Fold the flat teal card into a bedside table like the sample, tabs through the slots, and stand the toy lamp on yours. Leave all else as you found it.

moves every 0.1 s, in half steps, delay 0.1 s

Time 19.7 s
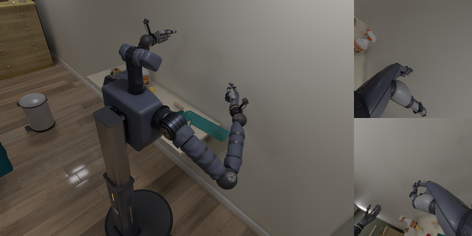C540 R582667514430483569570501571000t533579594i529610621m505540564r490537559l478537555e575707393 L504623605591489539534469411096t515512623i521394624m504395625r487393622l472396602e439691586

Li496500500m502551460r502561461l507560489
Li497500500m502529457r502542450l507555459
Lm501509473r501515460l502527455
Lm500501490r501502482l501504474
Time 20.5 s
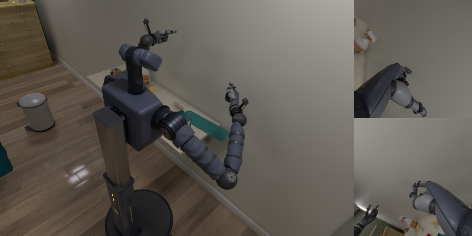C540 R582667514430483569570501571000t533578595i529610622m505540564r490537559l478538554e575707393 L504623605591489539534469411071t515512623i515396624m506456575r490460567l479461562e439692586

R513566515493502576500 L513570502509508523500t500489500i500511496
R512572514492502581500 L513572502511508523500t500491496i500510489e449534488
R514582508491504579500 L514572501511510523500t500489489i501512483e446530487
R513588506490506578500 L516572500510510525500t501488484i501510487e451528487
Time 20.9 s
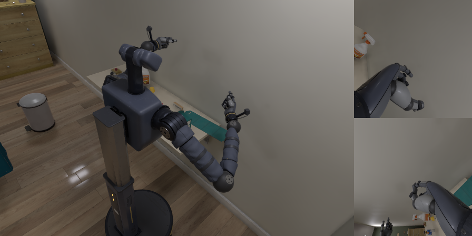C540 R585679517449452571559540570000t533578595i529610622m505540564r490537559l478538554e571711391 L507637605594501533533481407046t515496624i515414621m506456575r490460566l479461560e430700583

R511592503489506576500 L516570500510510525500t501490486i501510493e457524486
R508596498487506573500 L514570501511508523500t501489492i500503498e454522485
R504596495486508568500 L514572501511508523500t500493498i500502500e457518486
R506590494486512564500 L514572501511510523500t500497499i501506499m500500499r500500499l500500499e461514485
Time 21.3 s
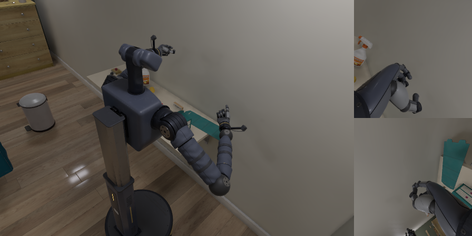C540 R589699517485439577528572563000t533578595i529610622m505540564r490537559l478538554e567713388 L510654605595516527528495404025t517482607i517427607m506456575r490460566l479461560e420705580

R519576493489516557500 L514570501510510525500t499502500i500502500m500501500r500499500e465512488
R537560492496520553500 L514570501510508525500t500499500i500501500r500500501e471508489
R559544494501526550500 L516572500510508522500t500499499i500503499r500500501e472508488
R576530495504532546500 L516572500510508522500t501491498i502510497m500500497r500500497l500500498
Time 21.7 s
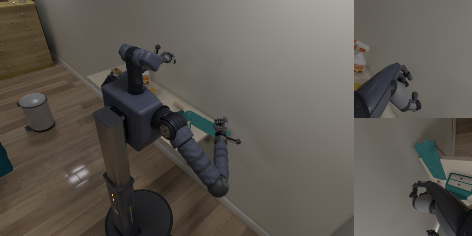C540 R595717516522445581499583556000t533578595i529610622m505540564r490537559l478538554e565714387 L514670605592531522521507403021t516479607i517430607m506457574r490460566l479461559e412708577

R583524496506536547500 L516572500510510525500t500498500i500501500m500499500r500500499l500500501
R585526495510538550500 L516572500510510525500i499496502r500500501l500500501
R584530493511538551500 L516570500511508523500t500503501i499494502
R582532490511538554500 L516570500511508523500e493504495
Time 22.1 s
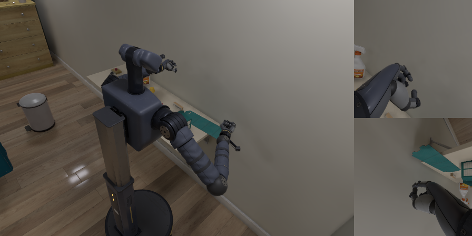C540 R612723515555455570486578561000t533578595i529610622m505540564r490537559l478538554e566718392 L517685605588544519513517402014t517474606i518434606m506457573r490460565l479461559e408710575

R572540488512538560500 L516570500510510525500e494502497
R561548490514540564500e502522540 L516572500510508525500e498504497
R549554493513540566500e501526546 L516572500510508522500
R539556496514538568500 L516572500510510522500
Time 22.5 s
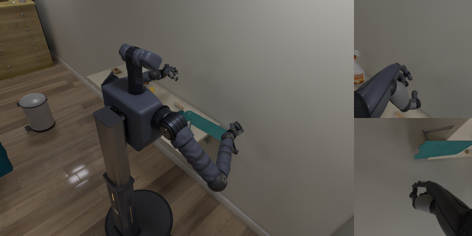C540 R632734511590486542474560576000t533578595i529610622m505540564r490537559l478538554e567722400 L520703605578559518502527404018t517476606i517430608m506456574r490460566l478461560e407711574

R524556502515536570500 L516572500510510525500
R509554508513534571500 L518570499511508523500
R483540522510528573500 L518570499511508523500
R454524536507520577500 L518572499510508525500e516508500
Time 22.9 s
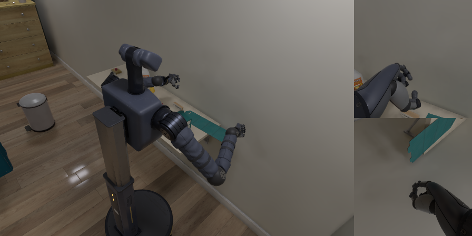C540 R638748511593533516471536589000t533578595i529610622m505540564r490537559l478538554e569725411 L524720605568571518489534407018t517476606i517430608m506456574r490460566l478461560e409714573

R438516545507516579500 L516572500510508522500
R434514550506516578500 L516572500510510522500
R436512549506516578500 L518572499510510525500
R437514546507516579500 L518570499511508523500
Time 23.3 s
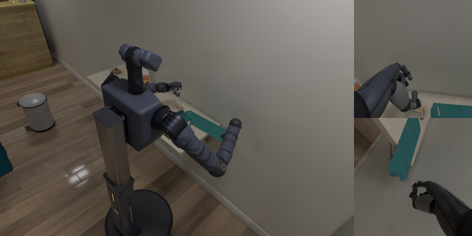C540 R624755519561579508470514594000t533578595i529610622m505540564r490537559l478538554e571726424 L527736605556580520476538411018t517476606i517430608m506456574r490460566l478461560e413717572

R441520546507516579500 L520572498510508522500e528512496
R447526544506516575500 L520572498509508520500e530510496
R471544533503510549500 L518566499507506517500
R497560523501504518500 L518562499505504513500
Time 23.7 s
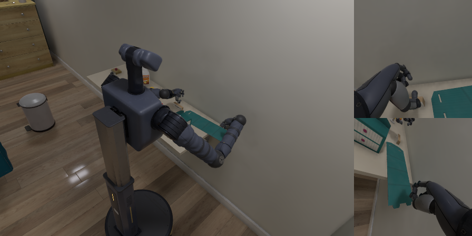C540 R609760530507599508480493598000t533578595i529610622m505540564r490537559l478538554e571727439 L531753604543587523464540416018t517476606i517430608m506456574r490460566l478461560e420720571

R505548513 L512542497502504508500
R505524504 L505520497502502503500
R501508502 L500506500
R500502500500500500500
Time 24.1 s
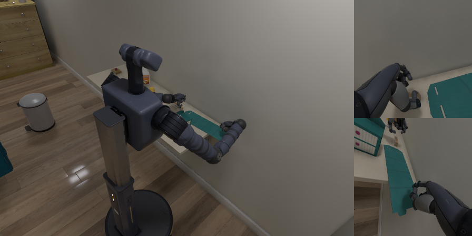C540 R609769533498600508482491598000t533578595i529610622m505540564r490537559l478538554e569728444 L534762604538589525459540418018t517476606i517430608m506456574r490460566l478461560e424722569

hold
hold
R499518498 L500504500
R497538499 L499512498
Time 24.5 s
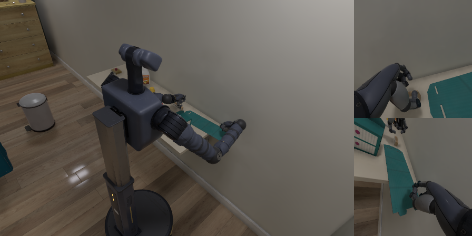C540 R609770533498600508482491598000t533578595i529610622m505540564r490537559l478538554e569728444 L533763604538589525459540418018t517476606i517430608m506456574r490460566l478461560e424723569

R494546501 L499516498
R497544502 L498514501
R498536501 L498514501
R498526501 L497514499
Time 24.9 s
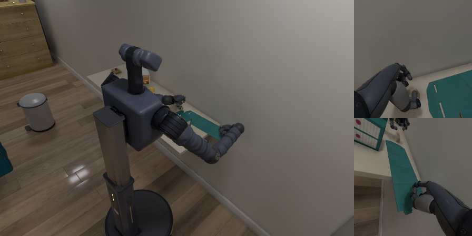C540 R608779533498600508482492598000t533578595i529610622m505540564r490537559l478538554e567729445 L533765604538589525459540418018t517476606i517430608m506456574r490460566l478461560e424724568

R499518498 L497514499
R499514498 L497514499
R500512500 L499514498
R498512501 L500514500
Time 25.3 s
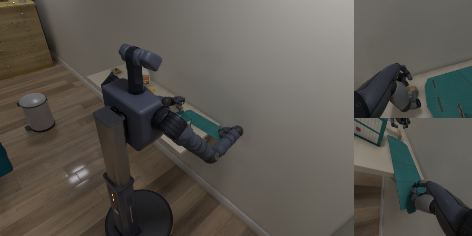C540 R608784533498600508482491598000t533578595i529610621m505540564r490537559l478538554e566730446 L533769604538589525459540418018t517476606i517430608m506456574r490460566l478461560e424725567

R499508503 L502520499
R498506501 L501524497e505504497
R500504500 L501522497
L500518500
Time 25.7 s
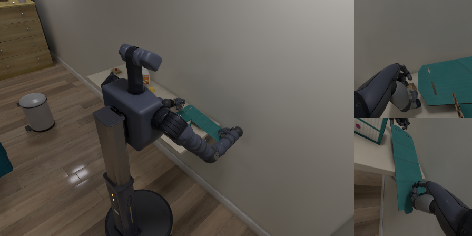C540 R607786534498600508482491598000t533578595i529610622m505540564r490537559l478538554e565730447 L533773604538589525459540418018t517476606i517430608m506456574r490460566l478461560e425726566

hold
L500502500
L500500500
hold
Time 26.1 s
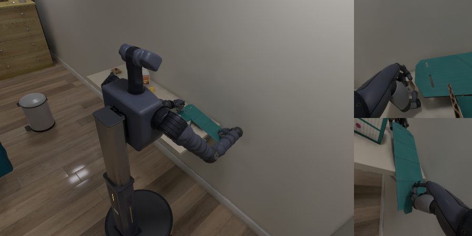C540 R608786534498600508482491598000t533578595i529610622m505540564r490537559l478538554e565730447 L533775604538589525459540418018t517476606i517430608m506456574r490460566l478461560e426727565

L500500500
L506500494
L513500490
L515500489
R500498500 L511498491
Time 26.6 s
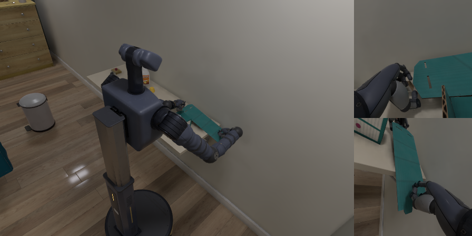C540 R608786534498600508482491598000t533578595i529610622m505540564r490537559l478538554e565730447 L534776603538589525459540418018t517476606i517430608m506456574r490460566l478461560e427727565

R500494500
R500490500
R498482501 L499500498
R491474505
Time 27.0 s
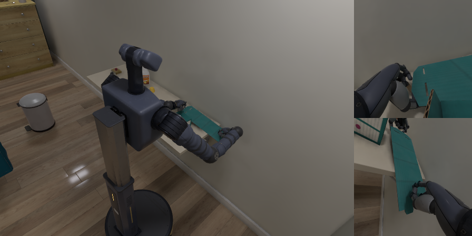C540 R608785534498600508482491598000t533578595i529610622m505540564r490537559l478538554e566730447 L536775602537589525459540418018t517476606i517430608m506456574r490460566l478461560e428728564

R473474521
R455478538 L500500500
R444490546
R446502543
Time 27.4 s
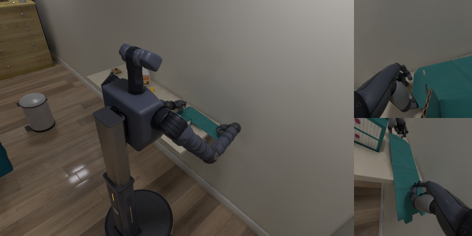C540 R602779538498600508482491598000t533578595i529610622m505540564r490537559l478538554e565731447 L536776602538589525459540418018t517476606i517430608m506456574r490460566l478461560e428728564

R465514527
R485522513
R495526503
R500522500
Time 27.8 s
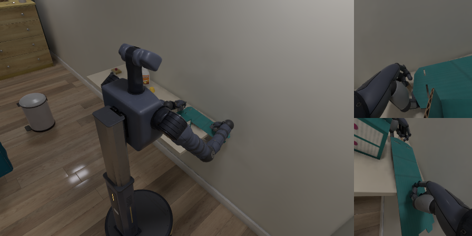C540 R594782545498600508482492598000t533578595i529610622m505540564r490537559l478538554e561732451 L536776602538589525459540418018t517476606i517430608m506456574r490460566l478461560e428728564

R501516497
hold
Ri499498501
Ri499497501
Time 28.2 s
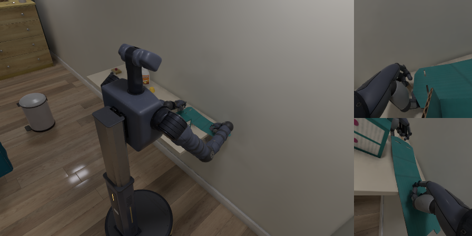C540 R594784545498599510482490598000t533578595i529612621m505540564r490537559l478538554e560733451 L536775602538589525459540418018t517476606i517430608m506456574r490460566l478461560e428728564

R500510500
Ri499497501
Ri499496501 L501494502
R502512499 L503484501
L505470497500498500500
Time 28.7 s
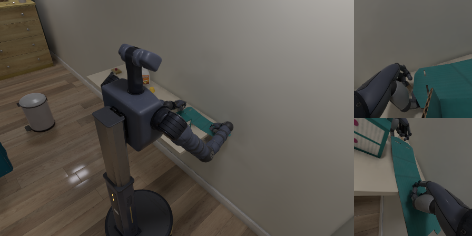C540 R594784545498599510482489598000t533578595i529611621m505540564r490537559l478538554e560733451 L536775602538589525459540418018t517476606i517430608m506456574r490460566l478461560e428728564

Ri499496502 L509456495
L516440488e510482517
Ri499495502 L527426482e518480519
Ri499495502 L536420474e532484516
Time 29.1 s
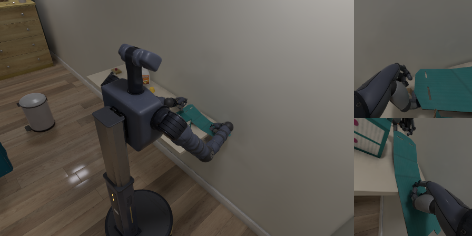C540 R594784545498599511482489598000t533578595i529611621m505540564r490537559l478538554e560733451 L538765600538589525460540418019t517477606i517430608m506456574r490460566l478461560e429725566

L544416465e545486511
L554420457
Ri499495502 L562428452
L568438449
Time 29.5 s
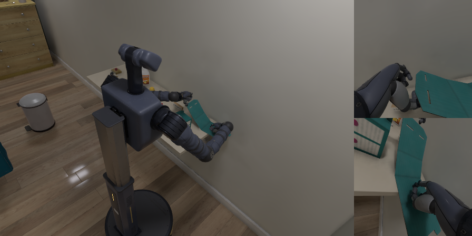C540 R594784545498599511482489598000t533578595i529611621m505540564r490537559l478538554e560733451 L547747592538589525460540418019t517477606i517430608m506456574r490460566l478461560e438722569

L570448446e583488487
L570460446e582486482
L568472449e577488474
Ri499495503 L557482455e564490475
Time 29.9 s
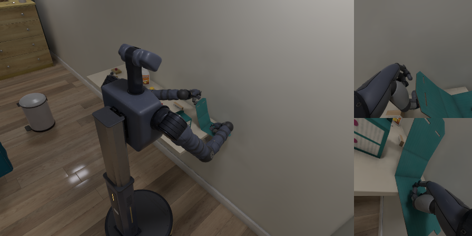C540 R594784545498599511482489598000t533578595i529610621m505540564r490537559l478538554e560733451 L561735580538589525460540418019t517477606i517430608m506456574r490460566l478461560e456720566

Ri499494503 L544490465
L528496481
Ri498494502 L513498495
hold
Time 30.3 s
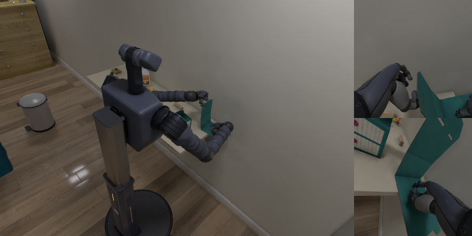C540 R594784545498599511482489598000t533578595i529610622m505540564r490537559l478538554e560733451 L571732572537589525460540418019t517477606i517430608m506456574r490460566l478461560e467719561

hold
R501514497i499495501
Ri499497501
Ri499496501
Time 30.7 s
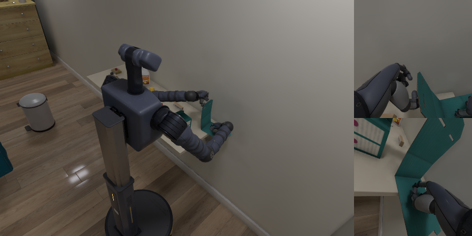C540 R594784545498599511482489598000t533578595i529610621m505540564r490537559l478538554e560733451 L571732572538589525460540418019t517477606i517430608m506456574r490460566l478461560e467719561

L504504502
Ri499495502
hold
hold
Ri499494502 L483508519
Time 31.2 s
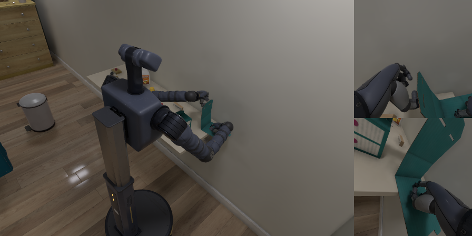C540 R594784545498599511482489598000t533578595i529610621m505540564r490537559l478538554e560733451 L572732572538589525460540418019t517477606i517430608m506456574r490460566l478461560e467719560

L464512534
L456514539
L456516539
L458524538e448504521
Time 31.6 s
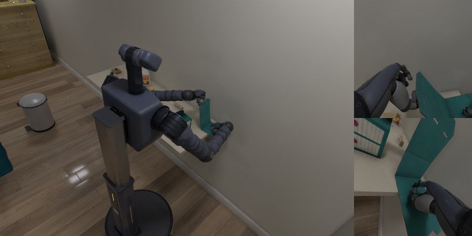C540 R594784545498599511482489598000t533578595i529610621m505540564r490537559l478538554e560733451 L565734578538589525460540418019t517477606i517430608m506456574r490460566l478461560e460720563

L458530538e445502520
L456534539
L454534540
L458540536
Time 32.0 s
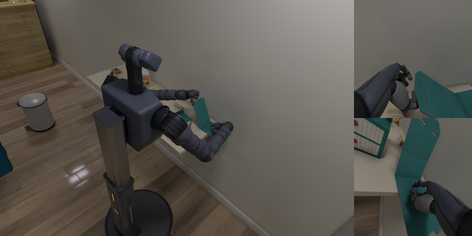C540 R594784545498599511482489598000t533578595i529610621m505540564r490537559l478538554e560733451 L556739585537589525460540418019t517477606i517430608m506456574r490460566l478461560e448721567

L462546534
Ri500494502 L463550533
L463552533
R501508497 L463566535e458504499
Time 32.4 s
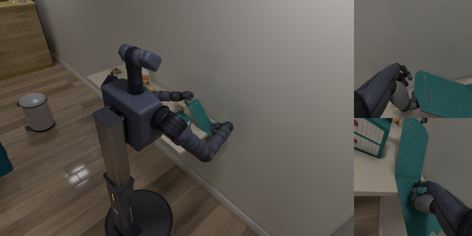C540 R594784545498599511482489598000t533578595i529610621m505540564r490537559l478538554e560733451 L547748593538589525460540418019t517477606i517430608m506456574r490460566l478461560e437723568

R501502497495498499500 L463580535e460506495
R500488500 L468580528e469512490
R495474503 L476570519e481514488
R480468516i500498501 L482566513
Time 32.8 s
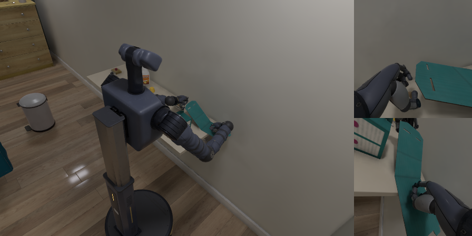C540 R594783545498600510481490598000t533578595i529607622m505540564r490537559l478538554e561733451 L538765600537589525460540418019t517477606i517430608m506456574r490460566l478461560e429725567

R462472531i500504499 L486564508
R454490540i500505498 L493542504
R456510539
R471524526
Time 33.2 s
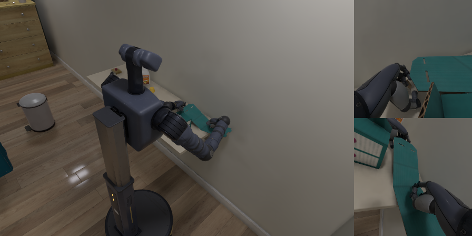C540 R588777550498600509481491598000t533578595i529607623m505540564r490537559l478538554e559733454 L535777602537589525460540418019t517477606i517430608m506456574r490460566l478461560e428728564

R487528510
R497526499 L503498498
R499522498 L504494495
L512468489
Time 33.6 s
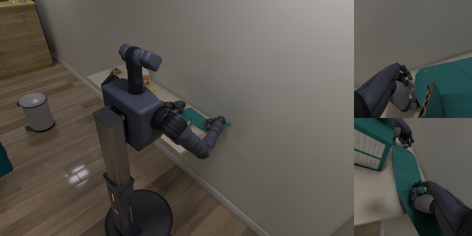C540 R583783555498600509481491598000t533578595i529610621m505540564r490537559l478538554e557734457 L535778603537589525460540418019t517477606i517430608m506456574r490460566l478461560e428728563

R500512500 L524440481
Ri500499501 L540426472500500496500e523488512
L550428462499500491500e532494507
Ri500498501 L550446462498498489500e535502496
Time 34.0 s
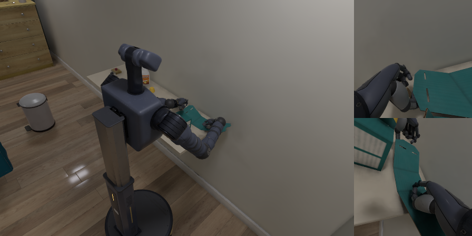C540 R583784555498599510481490598000t533578595i529611621m505540564r490537559l478538554e556734457 L540766598539589525461541418018t516477606i517430608m506456574r490460566l478461560e431727565

L543466466498498492500
L541474467498498492500t501500500
R497508499i500497501 L544478465499498491500
L559484454499498491500
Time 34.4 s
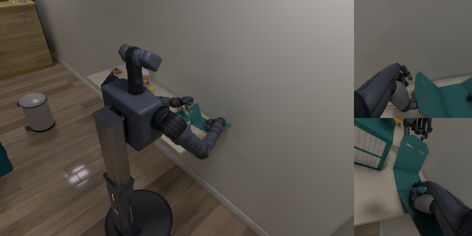C540 R583784555498599510481489598000t533578595i529611621m505540564r490537559l478538554e556734457 L550757590545586525464542417018t516476606i517430608m506456574r490460566l478461560e439728563

L573494442498500489500e566512466
Ri500497501 L569504444e564508467
L554512457e554506469
Ri500497502 L537514472e537504476
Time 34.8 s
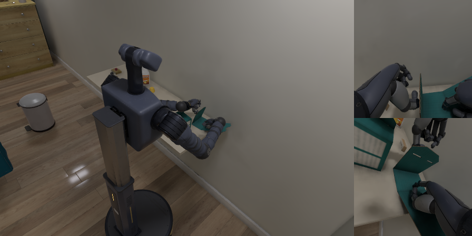C540 R583784555498599510481489598000t533578595i529611621m505540564r490537559l478538554e556734457 L564755579550583524468544416019t517477606i517430608m506456574r490460566l478461560e451730557

R499508498 L518510487e521502488
L492498509e492500507
Ri500498501 L466488529e466496522
L440488551e438494533
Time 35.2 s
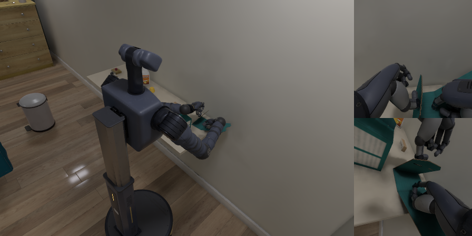C540 R583784555498599511481489598000t533578595i529611622m505540564r490537559l478538554e556734456 L568756575550583525468544416018t517477606i517430608m506456574r490460566l478461560e456731554

Ri500499500 L423496566e421492539
L417514569e413492534
R499506498i500498501 L422526564e419488528
R499492498i500496501 L439520549501508509500
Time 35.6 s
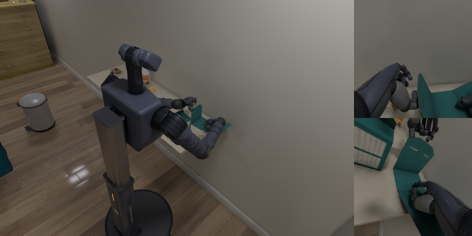C540 R583784555498599510481489598000t533578595i529611621m505540564r490537559l478538554e556734456 L553756588550583524468544416019t517477606i517430608m506456574r490460566l478461560e440729562

R502474496498502501500 L458506531501518518500
R518444480506508506500 L477492509500522521500
R535424461511516512500i500502499e509508456 L489480488498522520500
R551428445515520514500 L493472476498520520500
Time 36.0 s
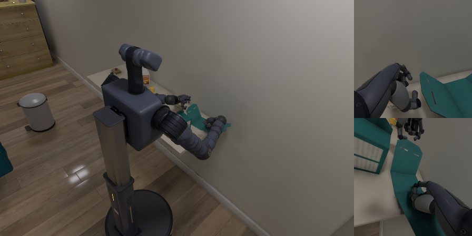C540 R584777553496599512484488598000t533578595i529607622m505540564r490537559l478538554e558734454 L542758595544588520454540421019t517477606i517430608m506456574r490460566l478461560e429723569

R561442434518520515500 L494472473499522522500
R567452431518520515500i500501500 L496474477499522522500
R569456432517520513500 L496474477496522521500
R570462434517520513500 L494474478496522521500
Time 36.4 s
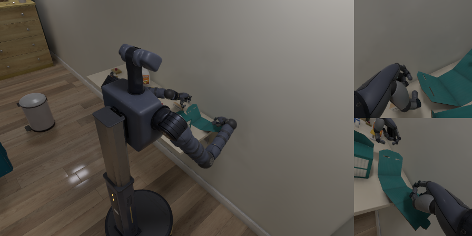C540 R597763540489596525502475597000t533578595i529610621m505540564r490537559l478538554e560736441 L540752590532594512436531429019t517477606i517430608m506456574r490460566l478461560e428715575

R571472431516520512500 L494474478499522522500
R571496431516520512500 L496472477499522522500
R569516435515518510500 L497474479498520520500
R543518459507510505500 L499486487497512511500
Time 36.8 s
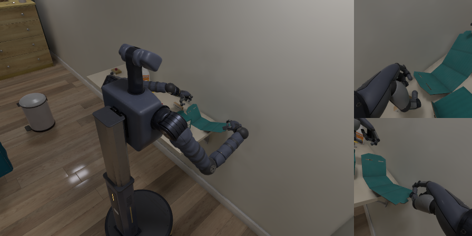C540 R612758526485591540519463591000t533578595i529610621m505540564r490537559l478538554e561735431 L539747585518598507421518441019t517477606i517430608m506456574r490460566l478461560e431708580

R514506488503504501500 L500496496499504503500
hold
hold
hold
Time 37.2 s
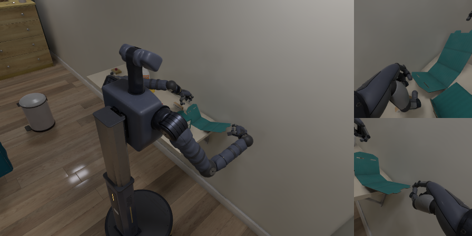C540 R618760520485588544524460588000t533578595i529610621m505540564r490537559l478538554e561735428 L538745583513599505417514445019t517477606i517430608m506456574r490460566l478461560e432705581

R500502500
L502498499
L499498498
L499498498
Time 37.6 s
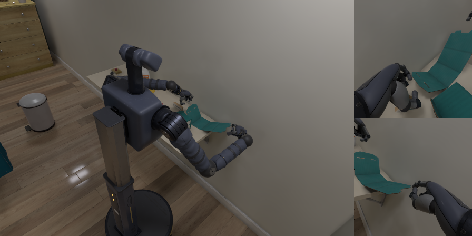C540 R618760521485589544524460588000t533578595i529610621m505540564r490537559l478538554e561735428 L538745583513599505418514445019t517477606i517430608m506456574r490460566l478461560e432705581

hold
hold
hold
Lt503498501i499497502m500501501
Lt525485503i499480508m499499516r500501505l500500501
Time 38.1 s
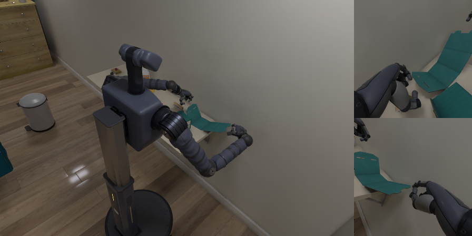C540 R618760521485589544524460588000t533578595i529610621m505540564r490537559l478538554e561735428 L538744582513599505418514445018t517476606i517430608m506456575r490460566l478461560e432705581

Lt544466496i501459507m498473544r498493531l499500516
Lt544449482i505444494m498421543r494453553l493478540
Lt521443469i508455486m499402512r489409532l483434535
Lt493452470i509472483m500422480r493407496l482421506
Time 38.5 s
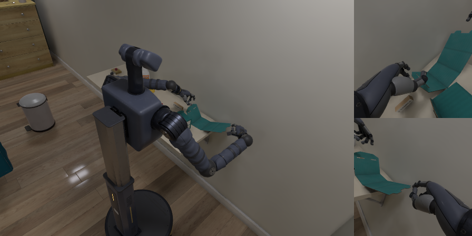C540 R618760521485589544524460588000t533578595i529610621m505540564r490537559l478538554e561735428 L538744582513599505418514445030t568435599i519376612m504402627r484433616l476450593e432705581

Lt487471480r500445478l488444484
Lt494490491i503497497m500491492
Lt498502504i502507507m500523516r502506505l500497497
Lt493512515i502517515m501581518r504554521l503523514
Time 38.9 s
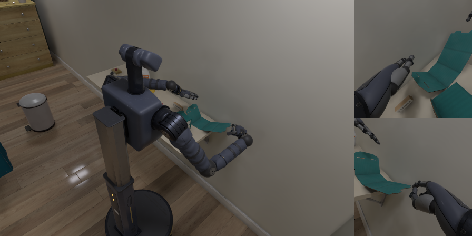C540 R618760521485589544524460588000t533578595i529610621m505540564r490537559l478538554e561735428 L538744582513599505418514445028t560398573i527359600m504350605r482358601l460379587e432705581

Lt484518519i502522516m501605478r507596496l512566510
Lt478518513i501522514m501576441r507587452l517578476
Lt482512506r504544442l511552454
Lt490506502i500508504l507515461
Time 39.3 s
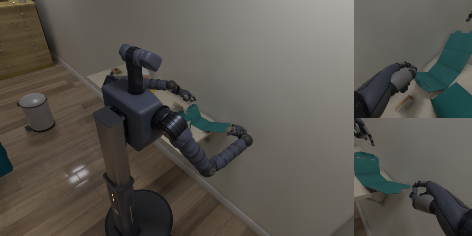C540 R618760521485589544524460588000t533578595i529610621m505540564r490537559l478538554e561735428 L538744582513599505418514445000t539417593i529385619m505460577r490462581l473459582e432705581

Lt497503501m500500494l503500484
Lt499502501m500500497r500499495l501499495
R499514503 L515508487499502503500t500502500e519498501
R494538506 L545522462500506504500t500501500l500500499e552508491
